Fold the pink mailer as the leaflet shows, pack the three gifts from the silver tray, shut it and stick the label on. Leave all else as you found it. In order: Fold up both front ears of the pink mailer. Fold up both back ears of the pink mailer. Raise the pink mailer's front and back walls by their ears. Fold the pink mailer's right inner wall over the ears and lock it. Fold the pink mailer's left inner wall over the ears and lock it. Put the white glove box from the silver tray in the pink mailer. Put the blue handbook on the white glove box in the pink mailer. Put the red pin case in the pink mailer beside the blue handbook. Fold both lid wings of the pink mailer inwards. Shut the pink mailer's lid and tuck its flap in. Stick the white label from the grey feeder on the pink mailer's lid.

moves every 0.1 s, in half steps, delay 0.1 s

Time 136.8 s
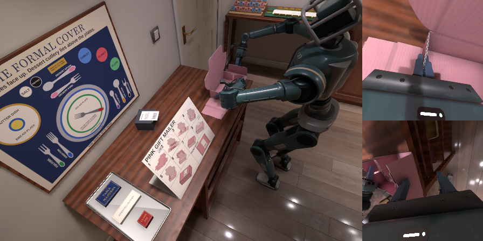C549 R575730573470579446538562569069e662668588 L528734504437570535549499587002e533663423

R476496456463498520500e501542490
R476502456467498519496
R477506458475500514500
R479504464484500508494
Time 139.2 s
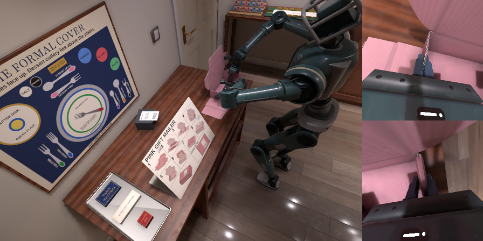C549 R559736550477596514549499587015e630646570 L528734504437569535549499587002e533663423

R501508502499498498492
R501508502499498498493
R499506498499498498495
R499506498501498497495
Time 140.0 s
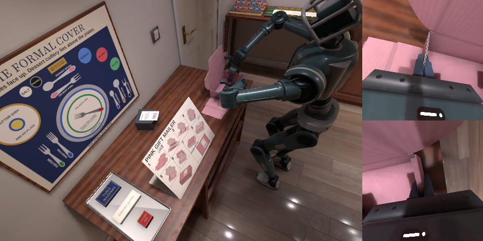C549 R559736551477596513549500587008e631647571 L528734504437569536549499587002e533663423

R497502502508496512507
R494500506516496525500e510494508
R493500507521498532500e517504515
R492504505517498530507
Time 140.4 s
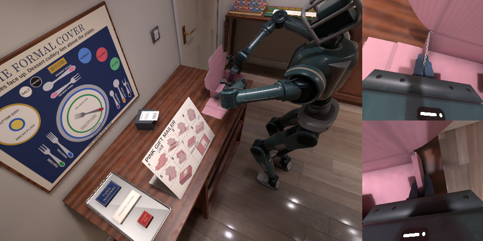C549 R558736551464591521549499587010e633646572 L528734504437569535549499587002e533663423

R493512504511498521500
R495520503509498513500
R495530503
R497536502
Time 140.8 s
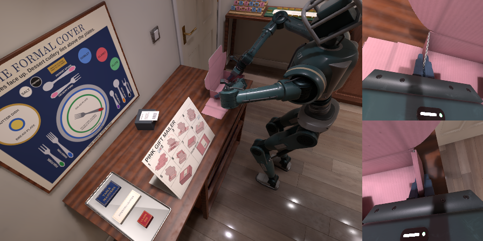C549 R558736552455586525549500587009e633648573 L528734504437569535549499587002e533663423

R499538503
R499538503
hold
hold
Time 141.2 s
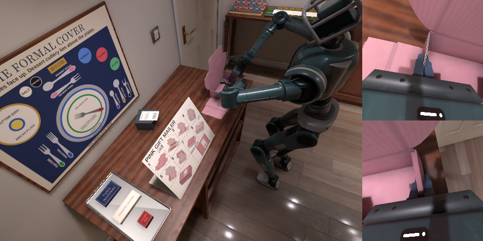C549 R558736552455585526549500587009e633648573 L528734504437569535549499587002e533663423

hold
hold
R498540501
hold
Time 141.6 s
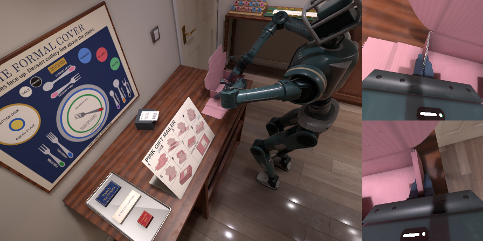C549 R558737552455585526549500587009e633648573 L528734504437569535549499587002e533663423

R498542501502496503508
hold
hold
hold
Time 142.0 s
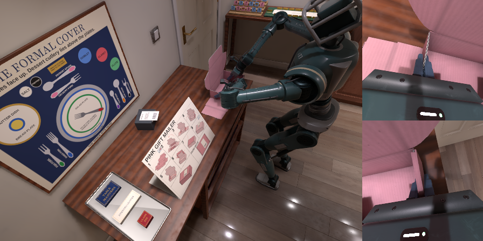C549 R557737552455585526549500587009e633649573 L528734504437569535549499587002e533663423

hold
R498542501501496502504
Re499536503
hold
hold
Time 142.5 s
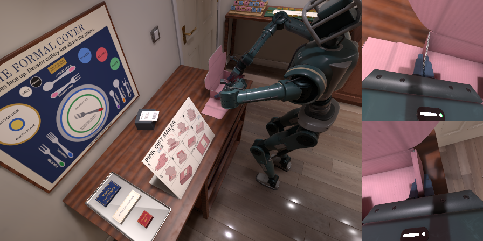C549 R557737552455585526549500587009e634650574 L528734504437569535549499587002e533663423

hold
R498544501501496502508
R498546501
hold
hold
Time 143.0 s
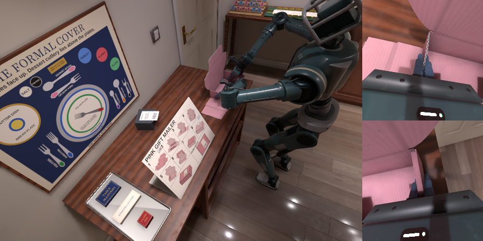C549 R558737552455585526549500587009e634650574 L528734504437569535549499587002e533663423

hold
R499546503502496503504
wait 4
R498548501504496502508
R498550501
hold
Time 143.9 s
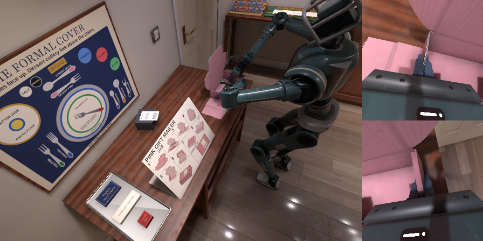C549 R558737552455585526549500587009e634650574 L528734504437569535549499587002e533663423

hold
hold
hold
R499552503
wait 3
R501552504502498503509
R502554506
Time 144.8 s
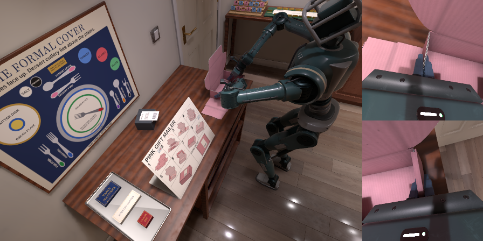C549 R558737552455585526549500587009e634650574 L528734504437569535549499587002e533663423

hold
hold
hold
R502536506507502503490
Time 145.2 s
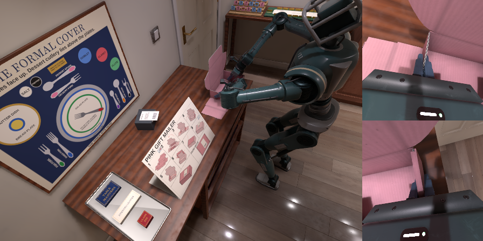C549 R558737551455586525549500587010e634650574 L528734504437569535549499587002e533663423

R502520506508506502500
R501512504
R499504503508506502500
R498504504
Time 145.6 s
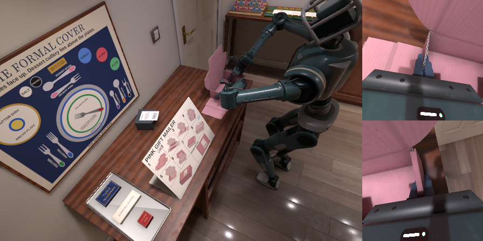C549 R558737551456586525550500586009e634650574 L528734504438569536549499587002e533663423

hold
R497514507
R498526508
R499536510
R499544510
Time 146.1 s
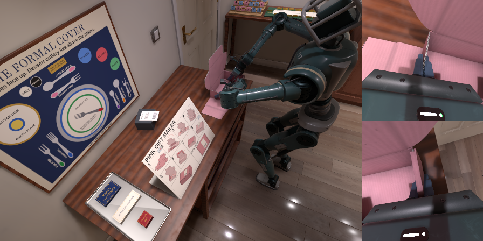C549 R558737551456586525550500586009e634651574 L528734504438569536549499587002e533663423

R500546512
hold
hold
R500550512509504503508
R500552512
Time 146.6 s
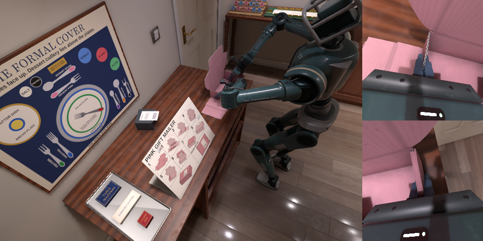C549 R558737551456586525550500586009e634651574 L528734504438569536549499587002e533663423

hold
hold
hold
hold
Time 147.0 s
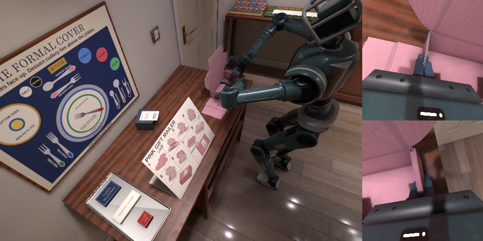C549 R558737551456586526551500586010e634651574 L528734504438569536549499587002e533663423

hold
R499524506506502506490e496512498 L499508498501500502520
R498504501503500505500e499494498 L502496499
R500498500e500498500 L507468496e498478494
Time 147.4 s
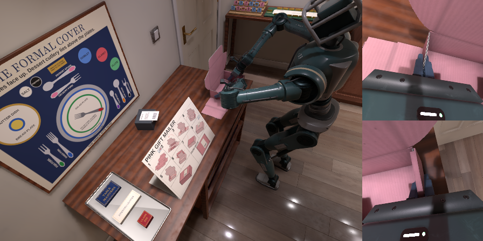C549 R558737551457586526551500586009e634650574 L529734504438569536549499587007e533663423

L511436491499500503500
L511418483498500497500
L508420476491500487500
L498448463481500472500
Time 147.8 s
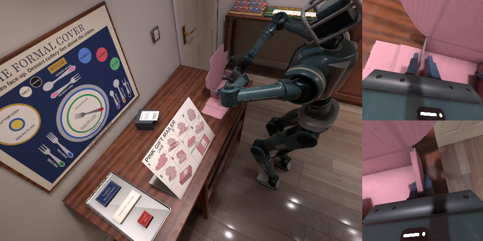C549 R558737551455585527551500586009e634650574 L531720501439571535550499587022e534654417

R498504501 L488480455474500457500
L480500451472500449500e510468457
L479506449471500448500e508478468
L481510448470500446500
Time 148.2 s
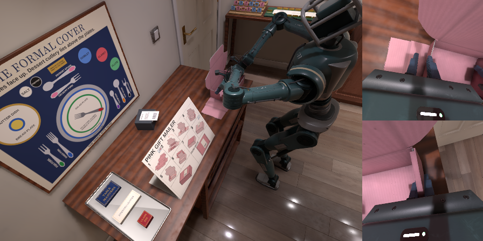C549 R558737551455585526550500586009e634650574 L528716492464591521550500587022e535648408

L480512444471502448500
L473522436477502458500
L465534428484502472500
L456550414490500485500
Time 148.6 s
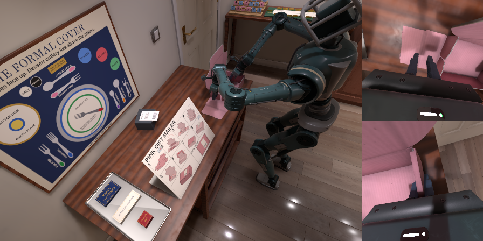C549 R558737551455585526550500586009e634650574 L523719480496600503550499586022e536650404

L451562410e515522450
L456580421e513522461
L465588442
L483570470
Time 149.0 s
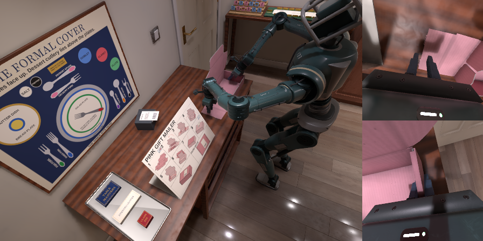C549 R558737551455585526550500586009e634650574 L514733463501600500550499586022e539655396

L497542495
L505518511
L507508514
L508504516
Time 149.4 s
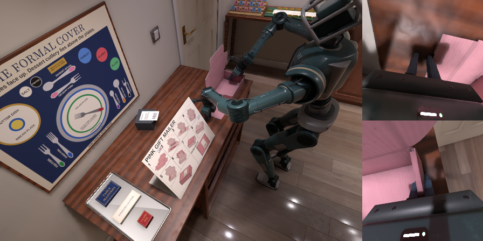C549 R558737551455585526550500586009e634650574 L513740461500600500550500587022e538657397

L512504518
L511504517
hold
hold
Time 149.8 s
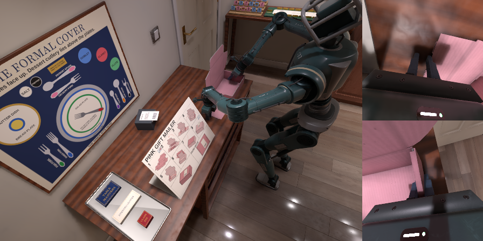C549 R558737552455585526550500586009e634650574 L513740462500600499550501587020e538657398

hold
L507500514
L507494514
L507484514506502501500
L508472512509502506500
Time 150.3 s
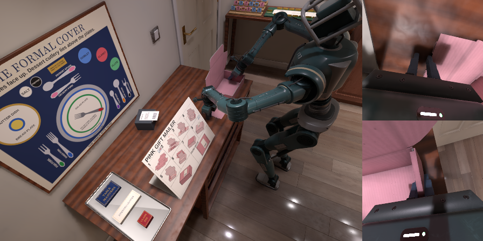C549 R559737552455586526551500586009e635650574 L513740463500600499550501587020e538657398

L509466513510502512500
L509464518515500516509
L511464521528500517500
L514470525540500514518
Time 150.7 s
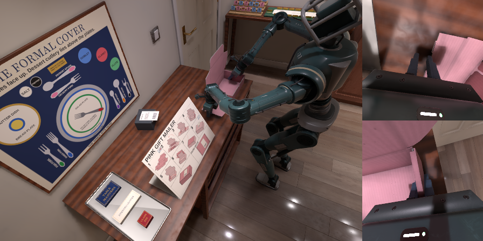C549 R559737552456586526551500586009e635650574 L514733464489599506550500587028e541655390

L518484531549498506500
L524498537554498496517
L529512541553498487500
L520514535551496483516
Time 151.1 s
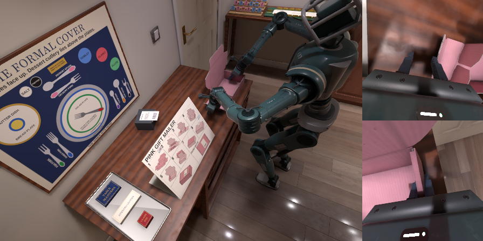C549 R559737552456586526550500586009e635650574 L517730469486591539549472583053e548658379

L518508531547496481500
L521498536543498482508
L520492537540498481500
L522490541539500479500
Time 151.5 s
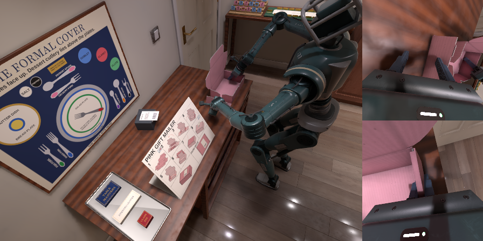C549 R558737552455586526550500586009e635650574 L521731476496575566540441570069e550660376

L526494543536502479500
L526498543533502481496
L523502540525502486500
L521504536515502490492
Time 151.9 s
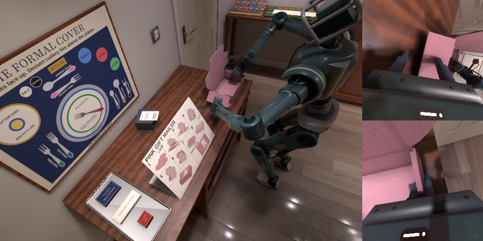C549 R558737552455586526550500586009e634650574 L526730484506556583531420552065e549664378

L518492531506504494500
L516480528496504498497
L516470528486506504500
L518470531477504508500e475456531
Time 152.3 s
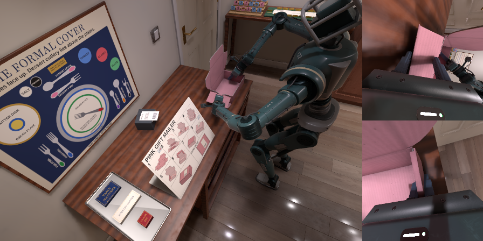C549 R558737552455586526550500586009e634650574 L530727490509554583529419550056e547663382

Re495504496 L519478533468504514500e468442547
L518486531464502518500e468438557
L518494531457502521500e466452572
L517498534448502527500
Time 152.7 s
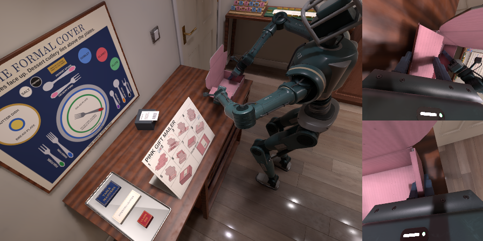C549 R558737552455585526550500586009e634649574 L534723497505572569539435565056e540652393

L517502537443500530500
L515506533443500530500
L506518524446500528494
L496528517453500523500
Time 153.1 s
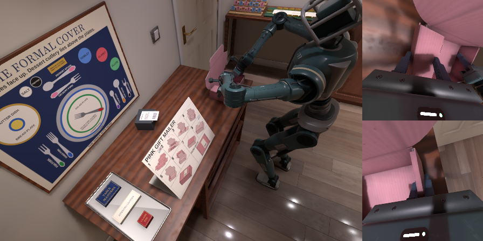C549 R558737551455586526551500586009e634650574 L538724503489593535549475583056e535643419

L489538509466500517490e502490594
L486544504480500510500e503504563
L488548503493500504490e498524530
L486550497498500501491e493544500
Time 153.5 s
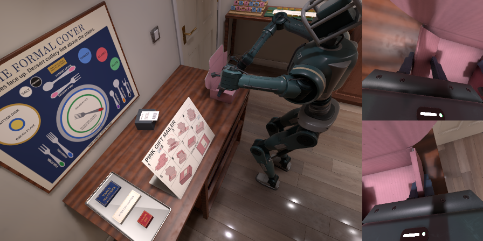C549 R559737552457586526551500586009e634650574 L535731504478597513551500586039e535643432

L490542495502500499490e494542494
L490526492500500500487e496524491
L492514491500500500490
L493510493500500500490
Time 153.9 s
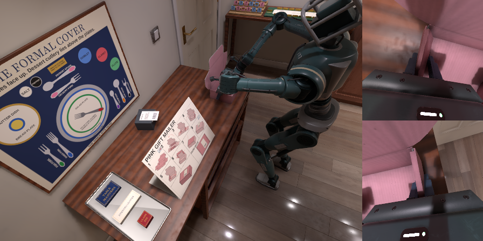C549 R559737552457586526551500586009e634650574 L533736503478597513551500586023e534648430

L493508493500500500490
L496506498500500500491
L497504499500498500492
L499504503500498500494
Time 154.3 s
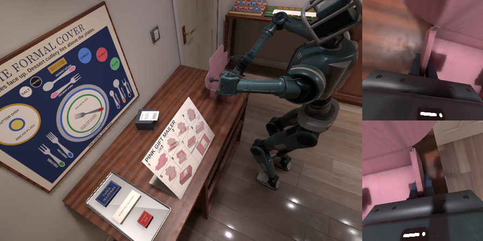C549 R559737552456586526551500586009e634650574 L532737502478597513551500586010e534648429

L499504503500498500495
hold
hold
hold
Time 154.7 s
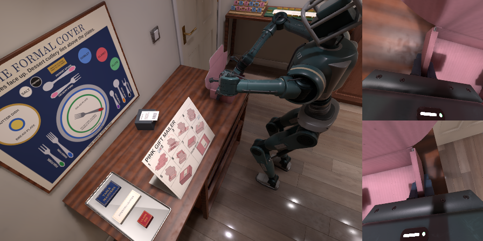C549 R559737552456586526551500586009e634650574 L532737501478597513551500586008e534648429

hold
hold
hold
L496500501507500514506
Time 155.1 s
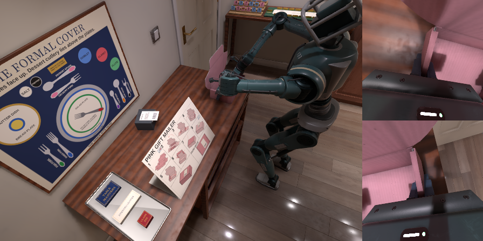C549 R559737552456586526551500586009e634650574 L532737501478597513551500586008e534648429

L490498499514500529500
L487500499517500537500e497514485
L488504500516498532506e498534489
L487512499512498526500e498536494
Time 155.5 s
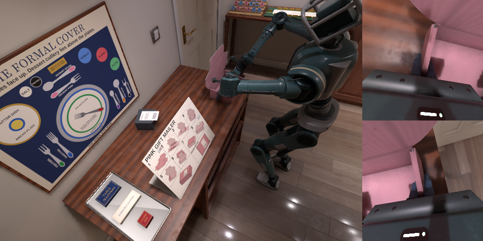C549 R558737551455585527551500586009e634650574 L531737502463590522552500585009e533651426

L489522498506498517500
L490536495
L490546492
L491546489
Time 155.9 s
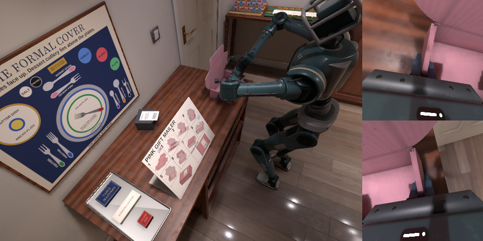C549 R559737551457586526552500586009e634650574 L531737502458587526552500585009e533653426

hold
hold
hold
hold
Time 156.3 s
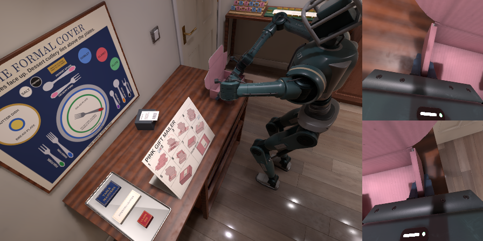C549 R559737551458587526552500585009e634650574 L531738502458587526552500585009e533653426

hold
L491544487502496511508
L490548488
hold
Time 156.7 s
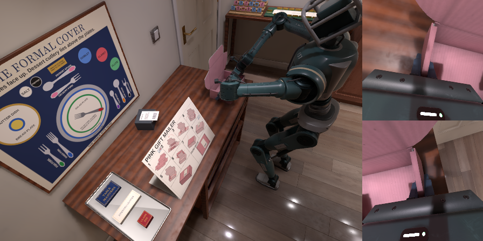C549 R559737551458587526552500585009e634650574 L531738502458587526552500585009e533653426

hold
hold
R493498500505496508510 L488546486500496512510
R493498500505496508509 L488546486500496512509
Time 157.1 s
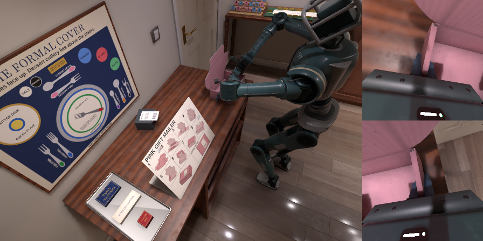C549 R559737551458587526552500585009e634650574 L531738502458587526552500585014e533653426

hold
hold
R498506501504500502512 L491546487504498509512
R502504499
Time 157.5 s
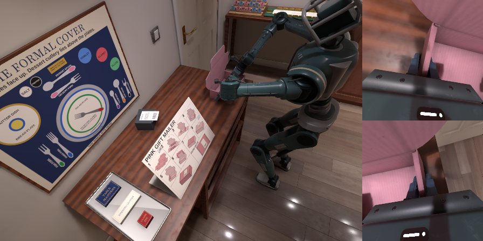C549 R558736551454585527551500586018e634650574 L531738502458587525552501586019e533653426

R510496493500500500513 L498526489504498509509
R521486489500502500500 L510488489505500508500e501494490
R526454488500504500500 L522446486506502506500
R528416484498502497500e523440506 L523402487505500504500
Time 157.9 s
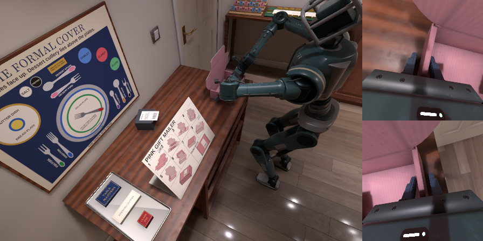C549 R561734550455585528552499586032e636647575 L532736501458587526552500585032e533651423

R530406490493500490500e530430506 L521396481498500497500
R529422500492498484500 L510416472491502489500
R536440515492490481500 L499428458485510481540
R546450530495476482500 L488424441478524476540
